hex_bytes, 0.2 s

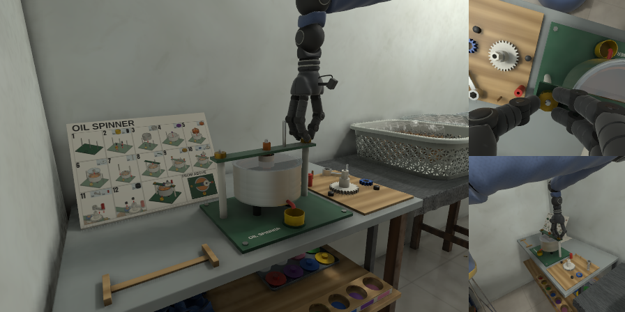R 208 146 791, -1 100 0, -78 0 -62, 15, tips 0 -20 176, 15 17 177, -15 17 177. Base. Camera 353, -1 25 97, 100 4 0

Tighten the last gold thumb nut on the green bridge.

8058038007FA7FECBFFFF800800800800800800800800800800800800
